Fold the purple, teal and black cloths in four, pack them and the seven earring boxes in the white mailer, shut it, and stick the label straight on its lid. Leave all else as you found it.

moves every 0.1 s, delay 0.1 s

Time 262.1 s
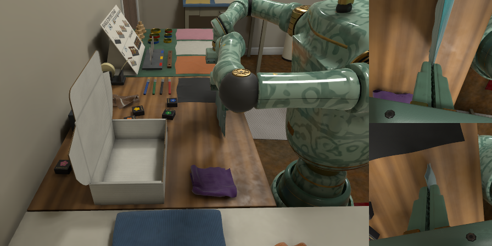C535 R536631513500600500600500499002e571571576 L536630459500600500600500499002e531575387

R501500500
hold
hold
L501500499
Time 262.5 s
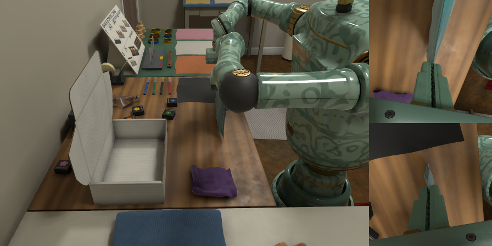C535 R536631513500600500600500499002e571571576 L536630459500600500600500499002e531575387

hold
hold
hold
hold
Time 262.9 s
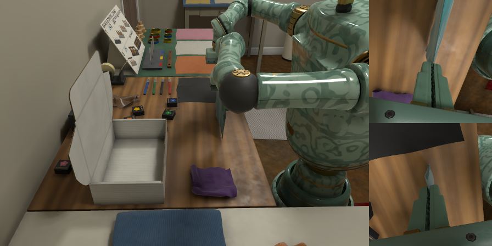C535 R536631513500600500600500499002e571571576 L536630459500600500600500499002e531575387

hold
hold
hold
hold
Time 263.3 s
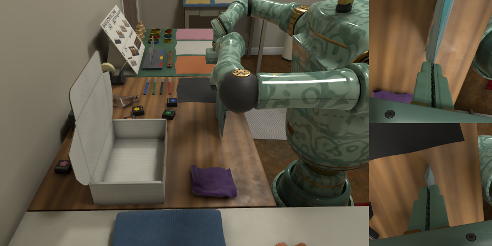C535 R536631513500600500600500499002e571571576 L536630459500600500600500499002e531575387

hold
hold
hold
R497504500500500499500 L497503500500500499500
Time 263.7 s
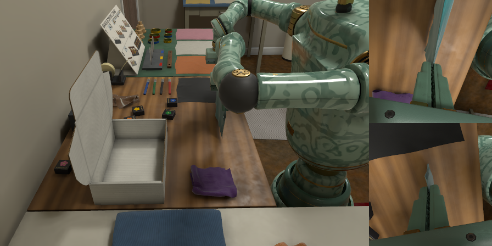C535 R536631513500600500600500499002e571571576 L536630459500600500600500499002e531575387

R494508500500500498500 L495508500500500498500
R493510500500500498500 L493510500500500498500
R493509500500500498500e493500495 L493510500500500498500
R492510500500500497500 L492510500500500497500
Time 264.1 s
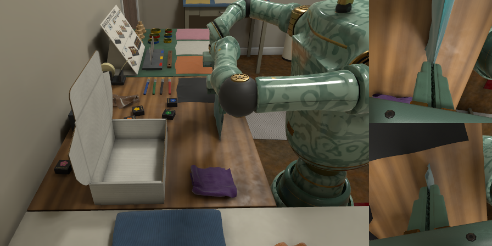C535 R534635513503600500600497499002e569572575 L533634459503600500600497499002e531577387

R490511500500500497500 L490512500500500497500
R488512500500500496500 L488512500500500496500
R487512500500500496500 L487512500501500496500
R487513500500500496500 L487513500501500496500
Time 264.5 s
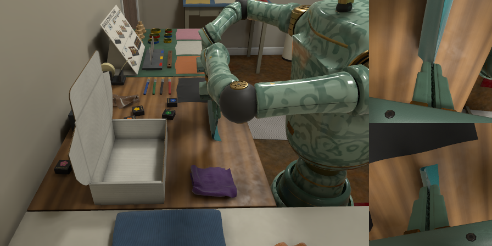C535 R529640513509600500600491499002e565573572 L528639459509600500600491499002e531582387

R487514500500500496500 L487514500500500496500
R486515500500500495500 L486515500500500496500
R486515500500500495500 L485515500500500495500
R486515500500500496500 L485515499500500495500
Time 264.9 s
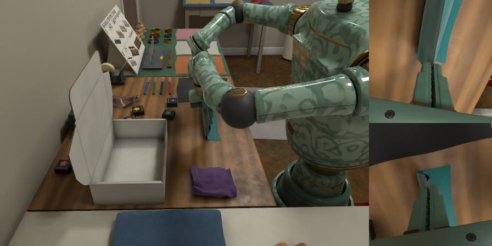C535 R522646513517599500599483499002e559576568 L522646459516599500599484499002e532587389

R486515500500500496500 L486515500500500496500
R486515500500500495500 L486515500500500496500
R486515500500500495500 L486515500500500496500
R486513500500500496500 L486513500500500496500
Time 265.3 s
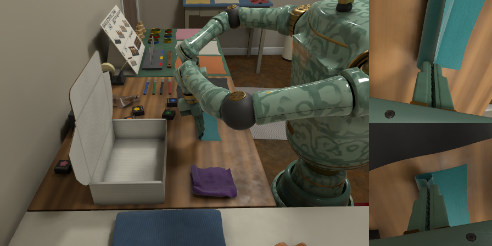C535 R516653513524597500597476499002e554580563 L515652459524597500597476499002e534592394

R487509501500500498500 L487509500500500497500
R487507500500500498500 L488508500500500498500
R489507500500500498500 L489507500500500498500
R493505500 L493504500
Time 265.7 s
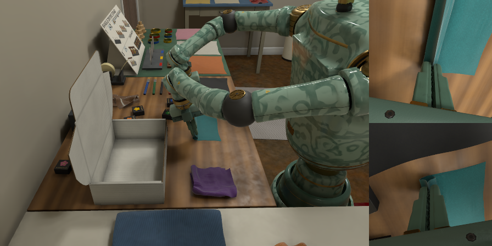C535 R510658513529596499596471499002e549583557 L510657459529596500596471499002e536594401

L498501500
hold
hold
R501499500500500499500
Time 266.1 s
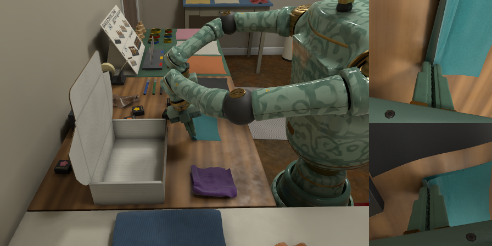C535 R509659513529596499596471500002e548584555 L508658459529596500596471499002e536594403

R501499500500500499510 L500499500500500500510
R500499500500500500509 L500499500500500500509
R500498500500500500510 L501498500500500500510
hold
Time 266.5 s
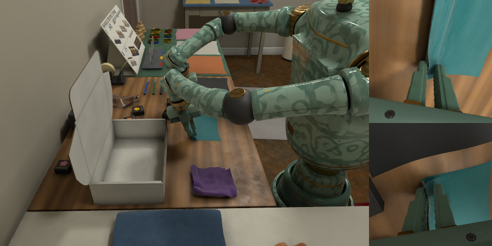C535 R509659513530595499595470500011e548584555 L508658459530596500596470499011e536594403

R499498500501500502510 L499498499500500502512
R496497500501500505500 L496497500500500505500
R494495500500500508500 L494495500500500508500
R494495500499500509500 L493495500500500509500
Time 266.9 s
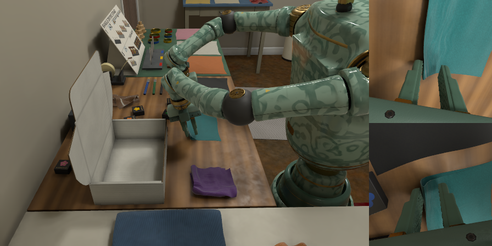C535 R507658513525597500597475499023e548583556 L507657459525597500597475499023e536594402

R495494500500500509504 L494494500500500508504
R497490499500500508500 L497490500500500507500
R498486499500500507500 L499487500500500507500
R499486500500500507500 L499486500500500508500
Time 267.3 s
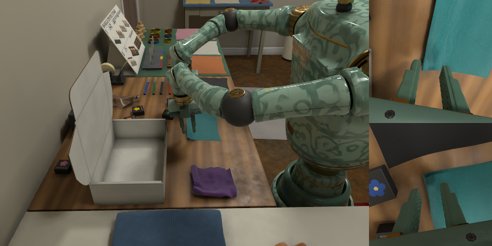C535 R505654513512599500599488499027e551582559 L505653459513599500599487499027e534592398

R500486500500500507505 L500486500500500507505
R500486500500500507500 L499486499500500507500
R503487503500500506500 L501488502500496506503
R509490511 L505492506500489503500
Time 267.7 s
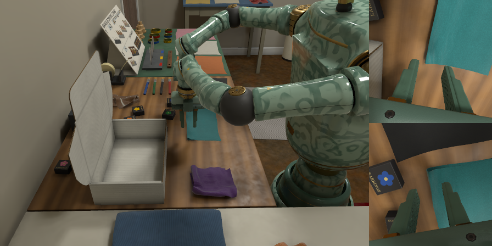C535 R505648513502600500600498499032e554579563 L504647459501600500600499500035e533588394

R514491518 L508495510500484500500
R516492520 L508496512500482500500
R516492518500500500503 L508496511500481500505
R516492518 L509496511500481500500
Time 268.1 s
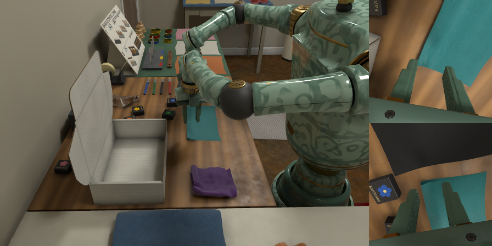C535 R511644521500600500600500499032e561577569 L507645464500600500597500524040e533585396

R515492519 L508496511500482500500
R516492519 L508496511500482500500
R516492518 L508496511500482500505
R516492518 L508496511500482500500
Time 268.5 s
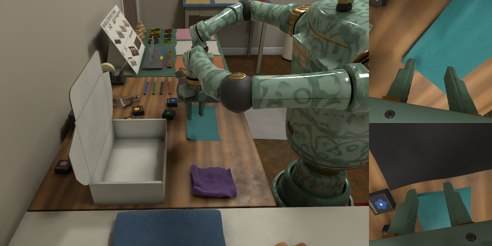C535 R518641529500600500600500499035e571575576 L511644468500600500586500551045e533583400

R515492519 L508496511500482500500
R516492519 L508496511501481500500
R513493515 L509496511501481500505
R507497507 L509496510500482500500
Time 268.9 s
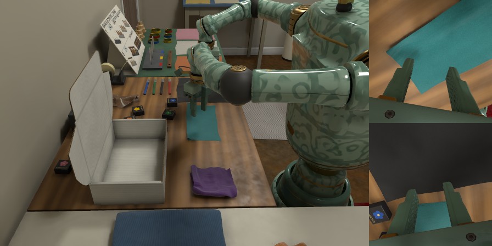C535 R524638537500600500600500499035e581574580 L514642473500600500568500573050e533580404

L508496510500482500500
R500500500 L507496511500481500500
L508496511500481500505
L509496511500482501500
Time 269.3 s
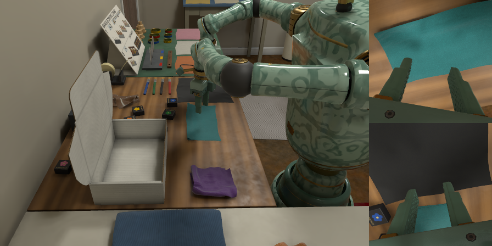C535 R525637538500600500600500499035e583574581 L518641478501600500545500590055e534577408

L508496511500482501500
L508496511500482500500
L508496511500482500505
L508496511500482500500
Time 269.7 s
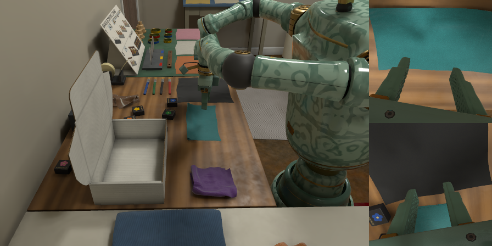C535 R525637538500600500600500499035e583573581 L521639483500600500518500598060e535574413

L507496508500485500500
L504498504
L501500501501498500500
hold
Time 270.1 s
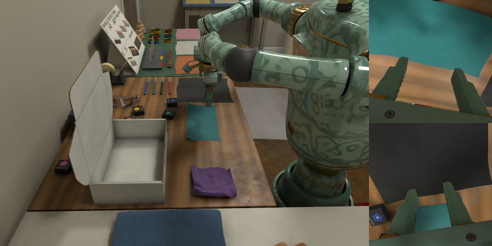C535 R525637538500600500600500499035e583573581 L524638486500600500501500600060e537571416

hold
L497508500
L494517500
L492521500
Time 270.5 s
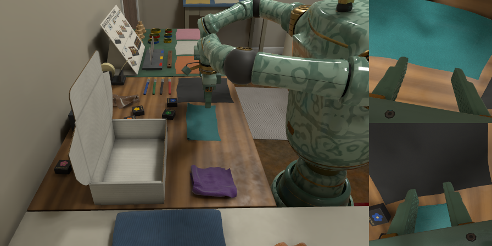C535 R525637538500600500600500499035e583573581 L522641486500600500500500600060e537573416

L492521500
L493520500
L492520500
L492520501
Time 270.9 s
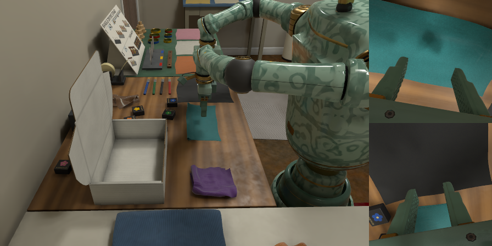C535 R525637538500600500600500499035e583573581 L519651486501600500500500600060e538579418

L493520501
L496515500
L499509499
L501507500
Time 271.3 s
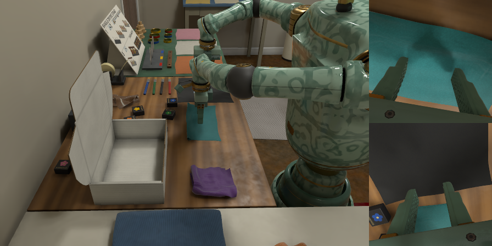C535 R525637538500600500600500499035e583574581 L516658486501600500500500600060e540585420

L500506500
L500506500
L501506500
L501504500
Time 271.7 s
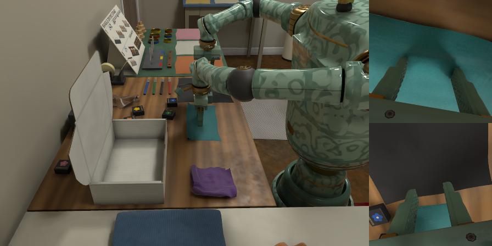C535 R525637538500600500600500499035e583573581 L516661487500600500500500600060e541587421

hold
L501503500499501500495
hold
L501503499500500500500
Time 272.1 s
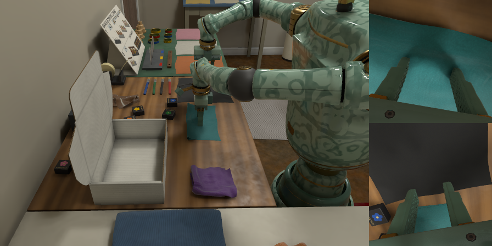C535 R525637538500600500600500499035e583573581 L516661487500600500501500600056e541588421

hold
L500503499499500500496
hold
hold
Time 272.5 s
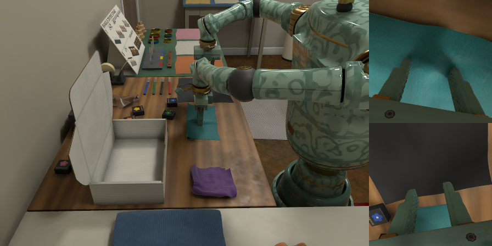C535 R525637538500600500600500499035e583574581 L516661487500600500501500600051e541588421

hold
L501503499500500500496
hold
hold
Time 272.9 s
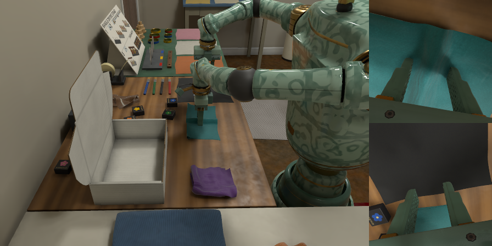C535 R525637538500600500600500499035e583574581 L516661487500600501501499600047e541588421

hold
L500503499499500499496
hold
L500503499500500500500
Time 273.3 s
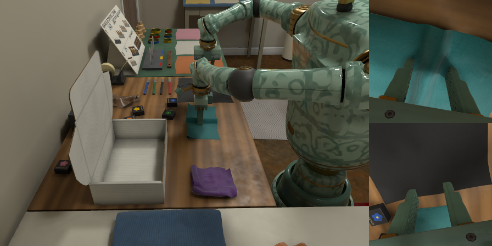C535 R525637538500600500600500499035e583573581 L516661487500600500501500600043e541588421

hold
L500503499499500500496
hold
hold
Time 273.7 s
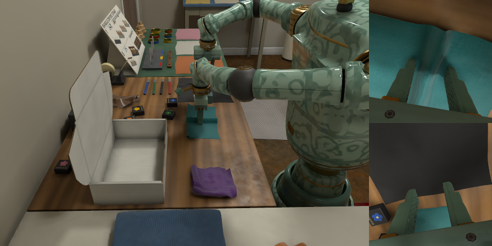C535 R525637538500600500600500499035e583573581 L516661487500600500501500600039e541588422

hold
L501503499500499500495
hold
hold
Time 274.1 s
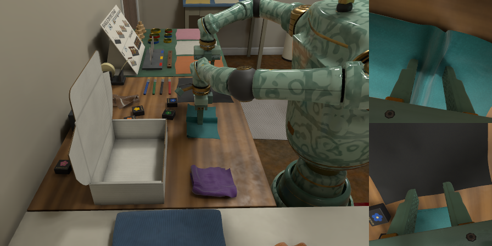C535 R525637538500600500600500499035e583573581 L516661487500600501501499600035e541588421

hold
L500503499499500500497
hold
hold
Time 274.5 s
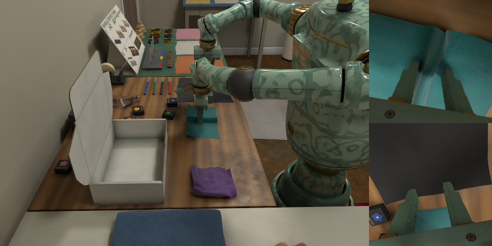C535 R525637538500600500600500499035e583573581 L516661487500600500501500600032e541588422

L500503498500500500500
L500503498500500500495
hold
hold
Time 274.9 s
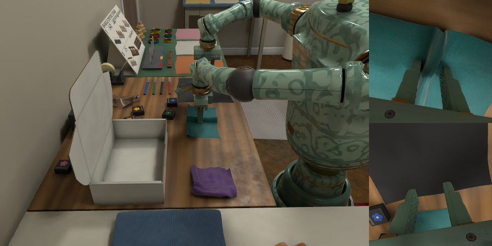C535 R525637538500600500600500499035e583573581 L516661487500600501501499600027e541588421

hold
L501503499500500500496
hold
hold
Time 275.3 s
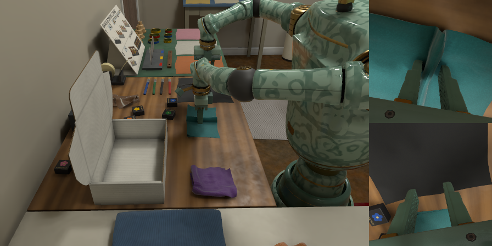C535 R525637538500600500600500499035e583573581 L516661487500600501501499600023e541588421

hold
L500503499499500500496
hold
hold
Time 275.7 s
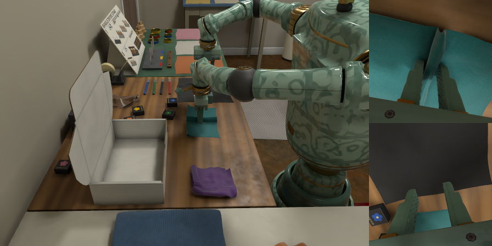C535 R525637538500600500600500499035e583573581 L516661487500600500501500600019e541588421

hold
L500503499500500500495
hold
hold
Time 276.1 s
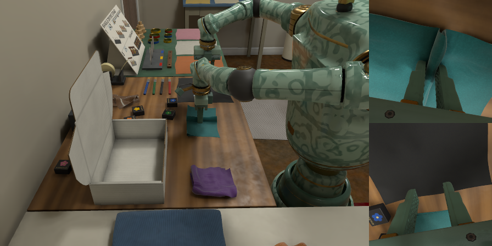C535 R525637538500600500600500499035e583573581 L516661487500600500501500600015e541588421

hold
L501503499500500500496
hold
hold
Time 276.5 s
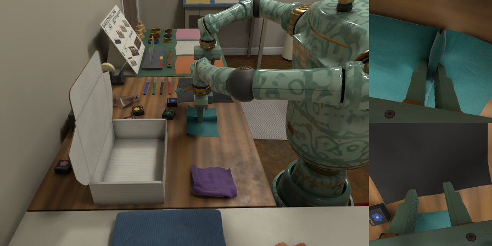C535 R525637538500600500600500499035e583573581 L516661487500600501501499600012e541588421

hold
L500503499499500499497
L500503499499500499504
L500503499500500500506
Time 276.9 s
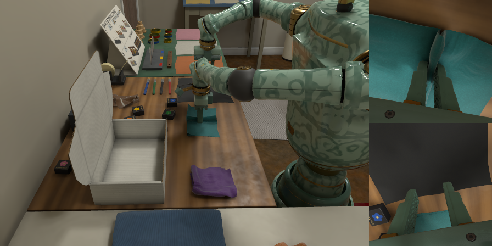C535 R525637538500600500600500499035e583573581 L516661487500600500501500600010e541588421

hold
L501503499500500500490
hold
L500503500500500500504
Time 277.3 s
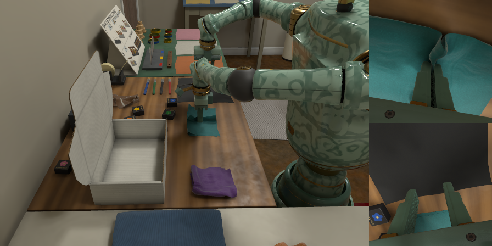C535 R525637538500600500600500499035e583573581 L516661487500600500501500600002e541588421

hold
hold
hold
L500500500
